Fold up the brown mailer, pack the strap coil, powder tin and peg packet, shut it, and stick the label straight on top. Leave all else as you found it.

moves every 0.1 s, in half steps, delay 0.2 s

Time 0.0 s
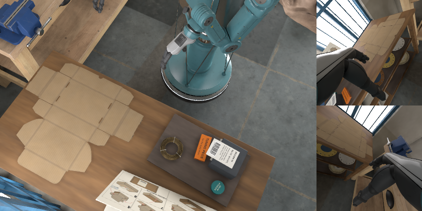C567 R458759482500600500423500436096t515488623i521606624m504606625e493763544 L527762416500600500577500564096t515512623i521394624m504394625e588770444

hold
B502497505
B508489517
B517479533
B525469547
B531463557
B534459564
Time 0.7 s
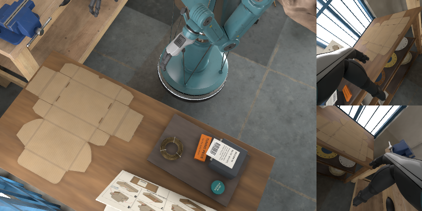C567 R450759473500600500430500429096t515488623i521606624m504606625e479763538 L524762413500600500571500571096t515512623i521394624m504394625e582770447

B535458566
B533460563
B529465556
B523472545
B516481531
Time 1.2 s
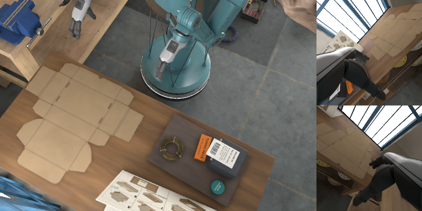C567 R432759446500600500449500414096t515488623i521606624m504606625e445763516 L518762406500600500552500586096t515512623i521394624m504394625e567770452

B508491514
hold
hold
hold
hold
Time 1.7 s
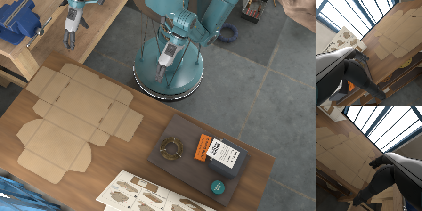C567 R429759438500600500454500411096t515488623i521606624m504606625e438763509 L518762404500600500546500589096t515512623i521394624m504394625e563770452

hold
hold
R490514495496500500500t500504501i500497501m500496500 L491508489t500497501i500503501m500504500e507498482
R477532491494500500500t500509501i500491501m500491500 L477518475502502498500t500491501i500509501m500509500e512498465
R463552484492500504500t500505501i500494501m500497500 L464528460504502498500t500496501i500504501m500501500e511494447
R455566477488502505500t500513503i500491502m500494501 L455536447506502498500t500486503i500508502m500505501e512490435
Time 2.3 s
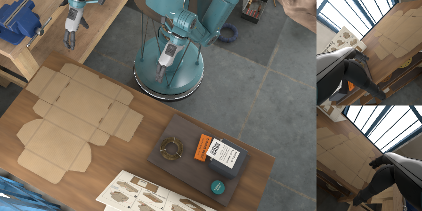C567 R428761437500600498454499411096t515490624i521604625m504604625e439764512 L516763402500600500547499588096t515510624i521396625m504396625e565770449

R452574469489504509500t500504500i500498500m500496500 L448542437506504496500t500496500i500503500m500505500e513484423
R452578461493508512500t500502499i500498499 L444544433504504498500m500504499e513476417
R457578451497510512500m500497500 L442544433504504498500m500504500e513470417
R459574444501512512500t500503500i500498500m500497500 L444546433t500498500i500501500m500502500e507464420
R458566433507516514500t500516501i500489501m500493500 L444546431502502500500t500485501i500509501m500507500e500458424
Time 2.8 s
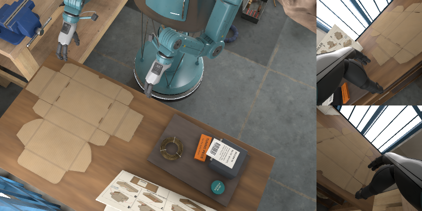C567 R415780429493599492451489414081t515500625i521595626m504596625e444766517 L503774387504600505549493587081t515501625i521405626m504404625e567764428

R456558427513518513500t500499500i500499500m500500499 L444546433502502500500t500499500i500501500m500501500e492454427
R450548423518516509500i500503499 L444546433502502500500t500493500i500504500m500503500e484448433
R442538423520516505500m500503500 L444548433502502500500t500508499i500496499m500497500e469452450
R432526428522516503500 L446548431502502502500e450458471
R426516434524514499500i500501500e454428389 L446550435502502502500e437462484
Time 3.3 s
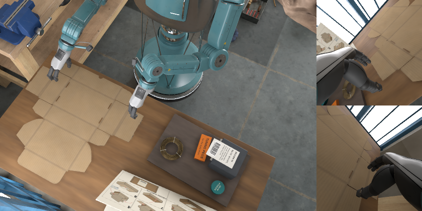C567 R402796411483598505440494420077t515501625i521593625m504594625e443763494 L489786368506599508550490586070t515493625i521409626m504408625e563751410

R423508447522510497500e452416401 L447550441502502502500
R424506466518508495500 L453546449502502500500
R447510479510504495500 L468538466
R469512488506502498500 L481528481
R486508495 L490516491498502502500
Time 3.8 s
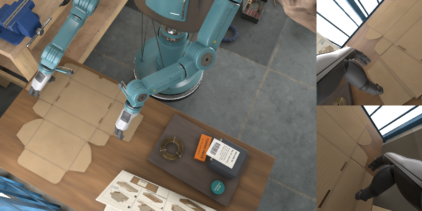C567 R383800398487596526432510427080t515499625i521594625m504594625e434743469 L476799352507599511551487585080t515501625i521406625m504406625e545740407

hold
hold
hold
R502514500 L500514502e498494496
R504528502 L502528504e498494496
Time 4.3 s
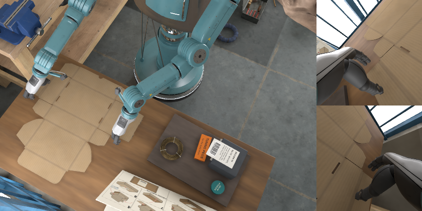C567 R381802398487595527432512428080t515499625i521594625m504594625e434740467 L474802351506599511552488585080t515501625i521406625m504406625e543738408

R514526507 L505526510
R521516511 L511516519
R533508520 L525508525
R544508529 L540504528
R556506535i501497501 L552504531
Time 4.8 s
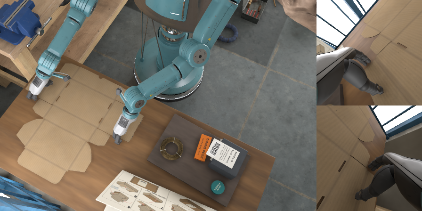C567 R384806399487595527432511428081t515499625i521596625m504594625e436745471 L476807354506599510552488585080t515501625i521406625m504405625e548742408

R562506538 L560504536m500501500
R564506540i501495501 L564504538
R564506540 L564504538i500501500
R562506540i501494501 L562504536
R564506540 L562504536
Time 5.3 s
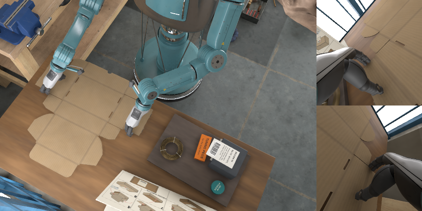C567 R399806408486596526432510428082t515499625i520597625m504594625e442758485 L490807363505599510552489585081t515501625i521405625m504405625e569753410

R564506540e518524543 L562504536
R560506538i502495501e510518539 L560504534m499501501
R544506529i502495501 L547502527
R531504520 L531502518
R514498509 L514498505m500502500
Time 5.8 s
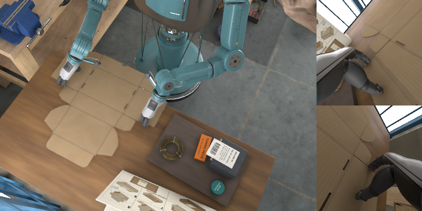C567 R414806417486596526432510428081t515499625i521595625m504594625e446764496 L506807372505599509552489585081t515501625i521406625m504405625e586756414

R500494500 L502492494
R494494498 L496492492
Ri499501500 Lm500499500
Ri499503499 L500498500
Ri499503499
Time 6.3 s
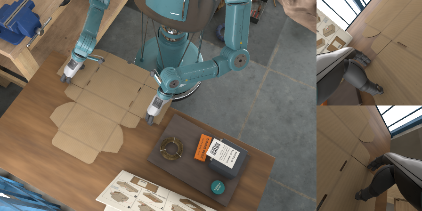C567 R416805419487595527432511428078t515499625i522590626m504594625e446765496 L508805373506599510552488585079t515501625i521406625m504407626e587756414

hold
Ri500501500 Le505488484
Le510472469
Le512464463
L500500500e508462462
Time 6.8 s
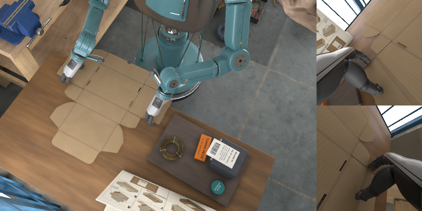C567 R416805419487595527432512428080t515499625i521594625m504594625e446764496 L508805373506599510552488585080t515501625i521406625m504406626e588753410

Le506462462
Le504468468
hold
L500500500
hold
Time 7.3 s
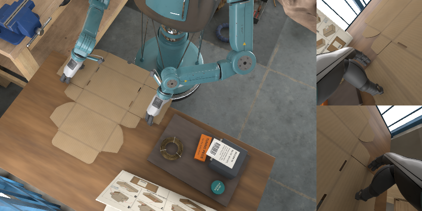C567 R416805419487595527432512428080t515499625i521594625m504594625e446765496 L508805372506599510552488585080t515501625i521406625m504406626e590745402

hold
Re488494501
R500500498e462484506
Re442474507
Re434468504
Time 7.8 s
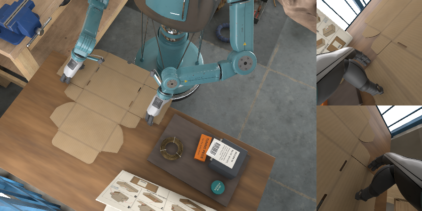C567 R416805419487595527432511428080t515499625i521594625m504594625e443763496 L508805372506599510552488585080t515501625i521406625m504406626e590745402

Re436462502
Re440460499
R500498500e444456495
Re448454491
Re455452489
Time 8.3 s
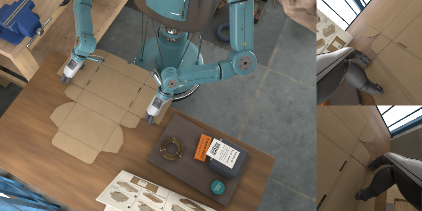C567 R416805419487595527432511428080t515499625i521594625m504594625e426753496 L508805373506599510552488585080t515501625i521406625m504406626e590745402

Re459452486
Re461452484
Re465450482
Re471450478
Re475450479
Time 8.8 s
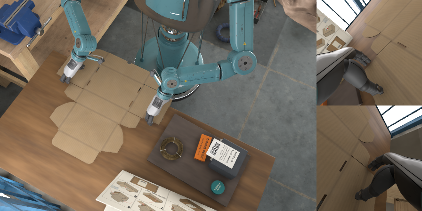C567 R416805419487595527432511428080t515499625i521594625m504594625e415740491 L508805373506599510552488585080t515501625i521406625m504406626e590745403

Re483464483
hold
hold
hold
R500482498t500494500i500506500m500506500 L498482498t500506500i500494500m500494500
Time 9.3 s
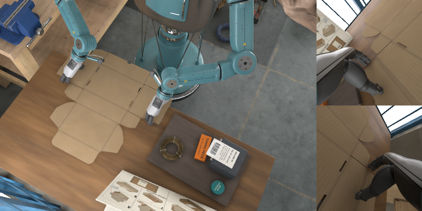C567 R416805419487595527432511428080t515499625i521594625m504594625e412733488 L508805373506599510552488585080t515501625i521406625m504406626e590745402

R498464496t500489499i500509500m500511500 L498462494t500511499i500492500m500488500
R498456494500498500500m500510500 L498454494i500493500
R502456496500496502500i500505499m500506500 L496452496504498504500t500505499i500494499
R510450497500490508500 L494444494507494510500
R516442495499482512500 L494436492509492517500e515478487
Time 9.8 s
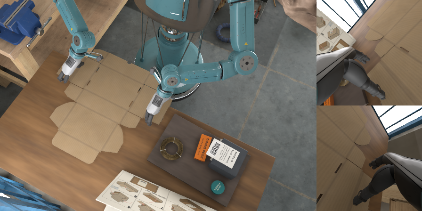C567 R416796418486595527433511427096t515489623i521604625m504606625e410730488 L508796372505599511551488585096t515511623i521396625m504394626e591743400

R522436493499476516500t500499500 L495430488513488521500e519476487
R529430490497472520500 L491430487517486525500
R535434488499470522500e495472484 L489440485518484527500
R537438486499470522500 L487454483518484527500
R541450484499470522500 L487472483518484527500
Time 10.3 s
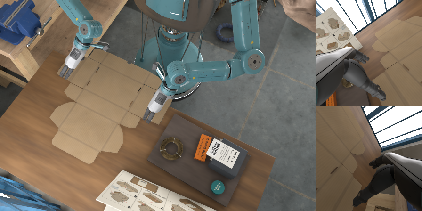C567 R422779416466592520450500413096t515487623i522605624m504606626e408723486 L505778369483596523544487589096t515512623i521395624m504394626e595738398

R545462487499470522500 L487490483518484527500
R549478489499470522500 L489504483518484527500
R551494491499472522500 L487514485518484527500
R550508495497472522500 L487520487518484529500
R550518497497470522500e515508479 L487522487518484529500
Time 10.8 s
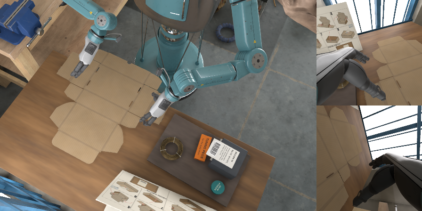C567 R433770412444583505477491403096t515488623i522605624m504606626e411722480 L500776365456583534535481592096t515512623i521395624m504394626e597741401

R550526501499470520500 L489520487518484527500
R550532503499470520500 L489520487518484527500
R548538505499470520500 L489520487516484527500
R548540507499470520500 L489520487516484527500
R546542507499470522500 L489520489518484527500
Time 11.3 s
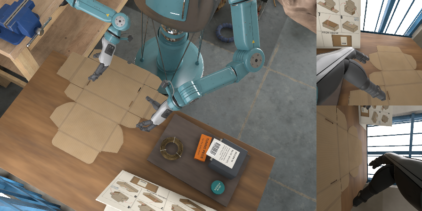C567 R446777411430570486507487401096t515488623i522605624m504606626e416726475 L496780361431561538527473592096t515512623i521395624m504394626e597747406

R544546507499468522500 L489518489518484529500
R544550509499468520500e523520487 L489518489516484529500
R543550511499470520500e525520485 L489518489516484527500
R541554510499470520500e527524488 L487518489516484527500
R539556510497470518500e527526492 L486518491518484527500
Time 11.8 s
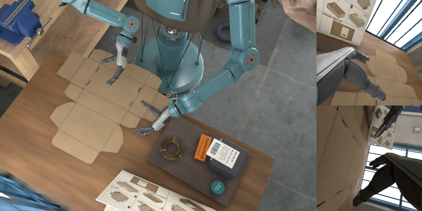C567 R458789413425555463537490408096t515488623i522605624m504606626e422732471 L492784358413534535522464591096t515512623i521395624m504394626e594753412

R533556510497474516500e524530501 L488518491518484527500
R526554507499480512500e521538517 L488518491516484527500
R514550505500490508500e517536519 L487522489516482527500
R504546502 L486526491516484527500
R500538500 L490530493515488523500
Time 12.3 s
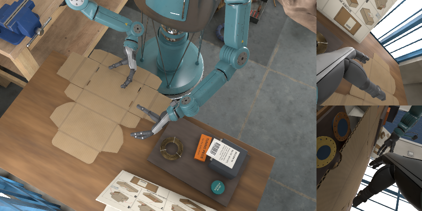C567 R466803414427543447556495418096t515488623i522605624m504606626e429741473 L488788355403506524519455587096t515512623i521395624m504394626e586760419

R500530500 L492530496511490517500
R502518502494498504500e511520513 L494518498506494508500
R502510502486498507500e513528521 L498506500
R500510502479500511500t505501501i502501500e519530519
R498508504477500513500
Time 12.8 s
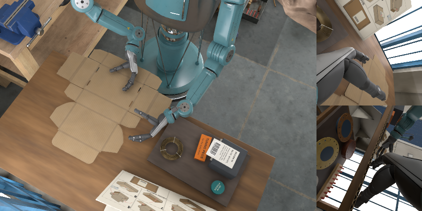C567 R467809414426538445557492418096t510487622i520605624m504606626e432747476 L486793354402491516519450585096t515512623i521395624m504394626e576763424

R498508504475500513500t508502502e527530518
R500510502473500512500t509501501i502502500e529534526
R498508502477500511500t510501501e527530524
R498508502484498507500t510502501e521522517
R498506500490498503500t510502501i503501500e513512511
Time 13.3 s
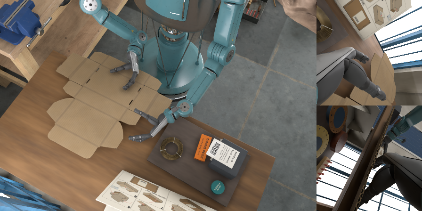C567 R467809415422516439558481421096t511487623i520606624m504606626e440755481 L487793354402491516519450585096t515512623i521395624m504394626e576763424

R498506500t511502501
hold
Rt511502501
Rt511502501i504500500 L496502500
R498504498502500498500t512502501 L481502509
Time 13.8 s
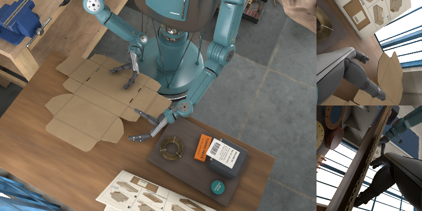C567 R467809415422511438559479422096t513488623i520606624m504606626e441756482 L487793354402491516519450585096t515512623i521395624m504394626e576763424

R498504498504500496500 L465500520
R498506498506500494500t512502501i504500500 L450500531
R498506498510500493500t512502501 L444500535500502500500
R496504496521500489500t513502501 L461502522500508498500
R496504496529500484500 L482500507502514494500e500488472
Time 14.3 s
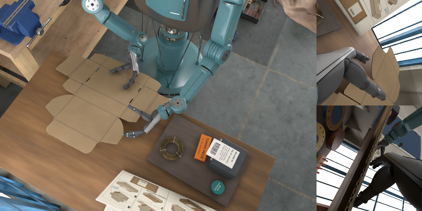C567 R467809415423516439558481421096t514487623i521606624m504606626e439755482 L477793360402491517519450585096t515512623i521395624m504394626e571764426

R496506494531500482500 L494490498506522492500
R496508494529500484500 L500482498508528492500
R496508496525502487500i507499500 L502468502509532490500
R496510498521502491500t510503501i507498501 L503458510507536488500
Rt508503501i508497501 L503450520501536490500
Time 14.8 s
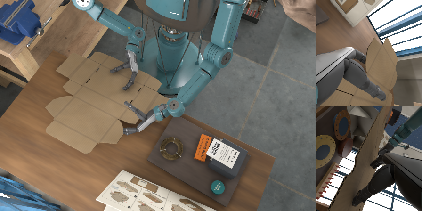C567 R467808414427539444557491419096t518487623i517606623m504606626e431750482 L475789362407496537533444576096t515512623i521394624m504394626e573758416

Rt505503501i510495502 L504448530497536490500
Rt504502501i511494503 L506450540491536487500
Ri512492503 L509454549485534485500i501502501
Rt502501500 L513462559483532485500i501503501
Rt500501500i513492502 L516470565479530487500
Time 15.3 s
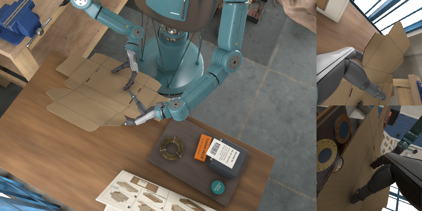C567 R467808414429542444558490419096t523489623i516603624m504606626e430749482 L478776372423509564548442566096t515512623i521392623m504393625e580751407

Rt497501500i513492502 L520482565477528487500i501503501
Ri512491503 L524490562477526489500
R492518502t497502501i511490503 L529498556477528491500i500501500m501506501
Rt500501501i512489503 L529506550474528494500i499499500m501507501e528488494
Rt500502501i511488503 L528514542476530499500m500508501
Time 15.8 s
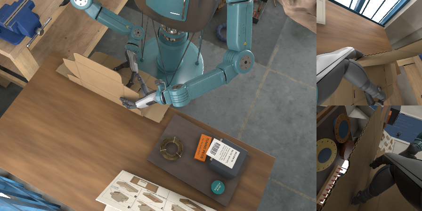C567 R467808414428542445557491418096t517488623i520603625m504606626e430749482 L485773389444533576558450565096t515512623i522396625m504389624e590748405

L526518536476530503500m500507501
L524524529478530505500m499506501
Rt505502501i507489502 L523528525480530505500
L521532521482530507500
Rt506502501i506489502 L519532517481532509500
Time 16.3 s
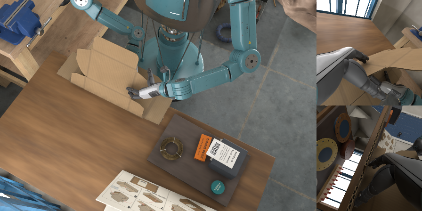C567 R467808413427542446556492418096t513488623i523602626m504606626e431749481 L493778399464550579575466556096t515512623i521394624m505395625e594747406

L517532513483532509500
L516532509486532507500m499502501
Rt507502501i505489502 L514530507486530507500m499501501
Ri505488502 L510526505490524505500
Rt508502501i504488503 L506518504496514502500m498501500
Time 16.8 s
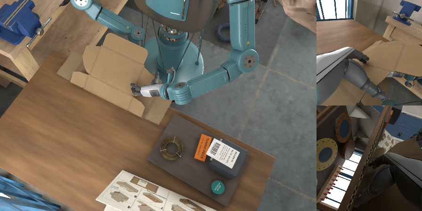C567 R467808413427542446557492418096t513487623i523602625m504606626e430749481 L498786402482560578591481536096t515512623i521394624m505395626e592749407

Ri504488503 L502510504498506498500
R494516506508500500500t508503501 Lm497501501
Rt509503501i504488502 L500506502m497501501
hold
Ri504489502
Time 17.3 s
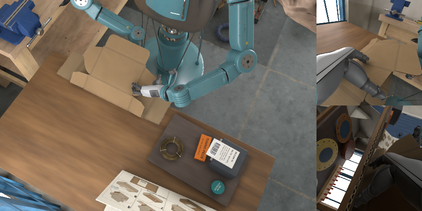C567 R467808413428543446557493418096t513487623i522601626m504606626e430749481 L499788402485562577594484531096t515512623i521394624m505394625e591749407

Rt510504501
Lm497500501
hold
Rt511504501
Ri504489502 Lm497500500
Rt511505501
Rt512505501
Rt513505501i504488503
Rt513503501 Lm497500500
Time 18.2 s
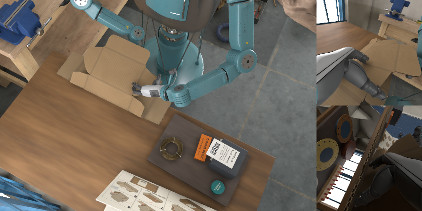C567 R467808413427543446557494418096t514488623i521601625m504606626e430749481 L499788402485562577594484531096t515512623i521394624m504394625e591749407

Rt513503500i504489502
Rt512503500
L502498500498498496500m497499500
Rt508503500 L504486500492494498500
Rt509503501i504489503 L508486498482488499500
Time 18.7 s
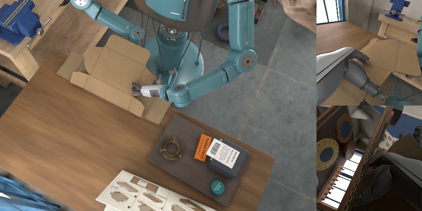C567 R467808413428543446557494418096t514488622i521600625m504606626e430749481 L499787402485563576594484531096t515512623i521394624m504393625e592749407

Rt503504501 L512494497472484500500m498503501
Rt502504501i504490502 L512498499468482502500
Rt505503501 L512496499470482502500m500503501
Rt507503501i505492502 L512490493470482504500m501503501
Ri505492502 L511484485468482504500
